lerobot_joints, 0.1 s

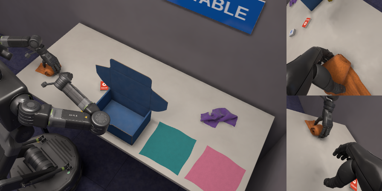R joints 70 46 -78 141 48 -64 42, 320 -32 938, 8 11 -99, 58 80 14, 70, tips 15 4 125, 21 89 126, 4 89 125, -13 90 122, -28 91 109. L joints 40 62 -50 115 81 -67 -32, 369 235 824, -5 15 -99, -28 95 16, 83, tips 15 2 125, 21 -96 126, 4 -97 125, -13 -96 122, -27 -94 107. Torso joints 282. Base. Camera -155 -1068 2297, 45 39 -81, 69 -72 4
{"right_j1.pos": 70.2, "right_j2.pos": 46.5, "right_j3.pos": -77.7, "right_j4.pos": 141.3, "right_j5.pos": 48.0, "right_j6.pos": -64.1, "right_j7.pos": 42.4, "right_grip.pos": 73, "right_thumb_x.pos": 15.2, "right_thumb_y.pos": 4.1, "right_thumb_z.pos": 124.8, "right_index_x.pos": 21.0, "right_index_y.pos": 88.9, "right_index_z.pos": 125.6, "right_middle_x.pos": 3.9, "right_middle_y.pos": 88.9, "right_middle_z.pos": 125.4, "right_ring_x.pos": -12.6, "right_ring_y.pos": 89.9, "right_ring_z.pos": 121.7, "right_little_x.pos": -27.6, "right_little_y.pos": 90.8, "right_little_z.pos": 108.7, "left_j1.pos": 39.7, "left_j2.pos": 62.2, "left_j3.pos": -50.0, "left_j4.pos": 115.1, "left_j5.pos": 80.6, "left_j6.pos": -67.1, "left_j7.pos": -32.0, "left_grip.pos": 87, "left_thumb_x.pos": 15.1, "left_thumb_y.pos": 1.5, "left_thumb_z.pos": 124.7, "left_index_x.pos": 20.5, "left_index_y.pos": -96.5, "left_index_z.pos": 125.8, "left_middle_x.pos": 4.2, "left_middle_y.pos": -96.7, "left_middle_z.pos": 125.3, "left_ring_x.pos": -12.7, "left_ring_y.pos": -95.8, "left_ring_z.pos": 121.8, "left_little_x.pos": -27.5, "left_little_y.pos": -94.1, "left_little_z.pos": 107.3, "t1.pos": 282.5, "forward.pos": 0.0, "left.pos": 0.0, "turn_left.pos": 0.0}

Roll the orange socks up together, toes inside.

{"right_j1.pos": 70.2, "right_j2.pos": 46.4, "right_j3.pos": -77.7, "right_j4.pos": 141.3, "right_j5.pos": 48.0, "right_j6.pos": -64.1, "right_j7.pos": 42.4, "right_grip.pos": 73, "right_thumb_x.pos": 15.3, "right_thumb_y.pos": 3.9, "right_thumb_z.pos": 124.8, "right_index_x.pos": 20.9, "right_index_y.pos": 89.9, "right_index_z.pos": 125.6, "right_middle_x.pos": 3.9, "right_middle_y.pos": 89.1, "right_middle_z.pos": 125.4, "right_ring_x.pos": -12.6, "right_ring_y.pos": 89.8, "right_ring_z.pos": 121.7, "right_little_x.pos": -27.9, "right_little_y.pos": 92.1, "right_little_z.pos": 108.6, "left_j1.pos": 39.5, "left_j2.pos": 62.6, "left_j3.pos": -49.8, "left_j4.pos": 115.0, "left_j5.pos": 80.8, "left_j6.pos": -66.8, "left_j7.pos": -31.9, "left_grip.pos": 80, "left_thumb_x.pos": 15.1, "left_thumb_y.pos": -1.9, "left_thumb_z.pos": 124.7, "left_index_x.pos": 20.5, "left_index_y.pos": -93.6, "left_index_z.pos": 125.8, "left_middle_x.pos": 4.2, "left_middle_y.pos": -91.8, "left_middle_z.pos": 125.3, "left_ring_x.pos": -12.7, "left_ring_y.pos": -91.9, "left_ring_z.pos": 121.8, "left_little_x.pos": -27.4, "left_little_y.pos": -92.0, "left_little_z.pos": 108.0, "t1.pos": 282.5, "forward.pos": 0.0, "left.pos": 0.1, "turn_left.pos": 0.0}
